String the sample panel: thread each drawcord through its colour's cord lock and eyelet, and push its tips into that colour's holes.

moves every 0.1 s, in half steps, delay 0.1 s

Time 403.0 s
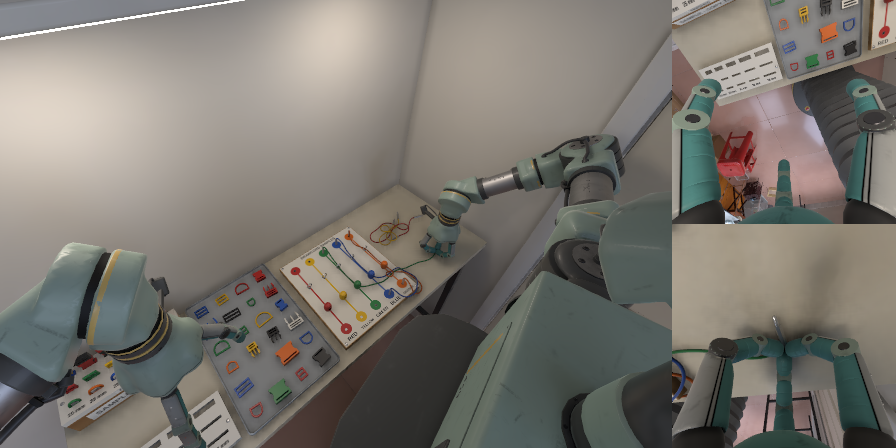C547 R577695401500600501600500504003t500491633i509506634m493504633e628592378 L447617281500600500561500579142t500582647i571459647m429459647e424562215

Rm505497500
Rm504497500
Rt500502499i497499498m502499498
Rt500504498i494497497m504498496
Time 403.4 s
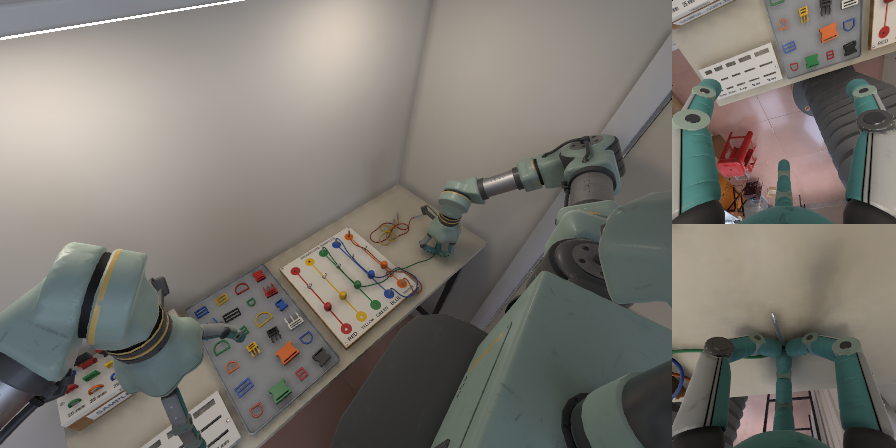C547 R577695401500600501600500504002t500488633i510505633m497502633e628592378 L447617281500600500561500579142t500582647i571459647m429459647e424562215

hold
Rt500504498
hold
hold
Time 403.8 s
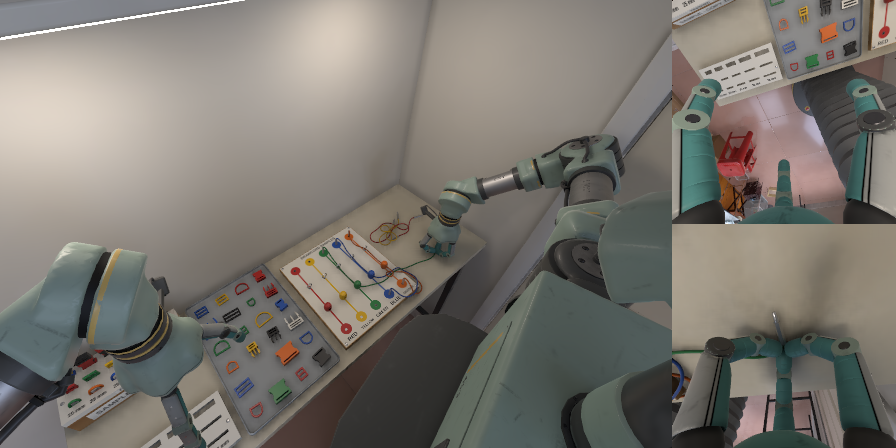C547 R577695401500600501600500504001t500489632i509505632m496502632e628593378 L447617281500600500561500579142t500582647i571459647m429459647e424562215

R501496498
R501492498
R501488498
R499482497
R498466495500498500500i495497497
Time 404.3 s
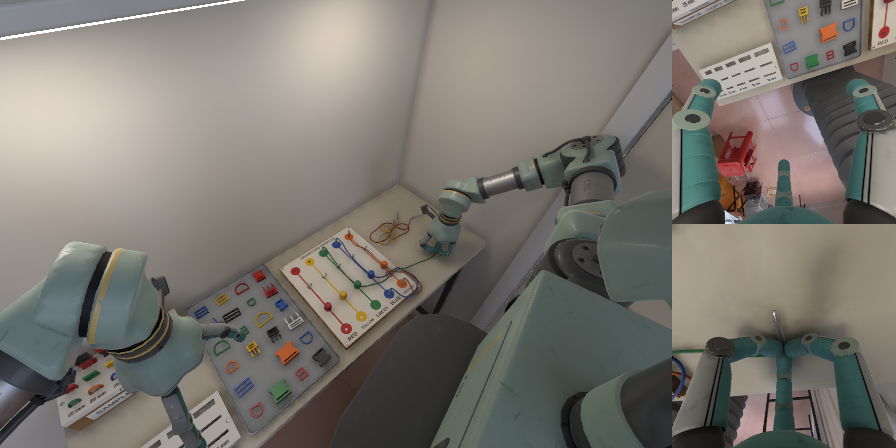C547 R577694401500600501600500504001t500489632i509505633m496502633e629592378 L447617281500600500561500579142t500582647i571459647m429459647e424562215

R493446490500494500500
R486428483499488502500
R478418475499484502500
R470406465499478502500
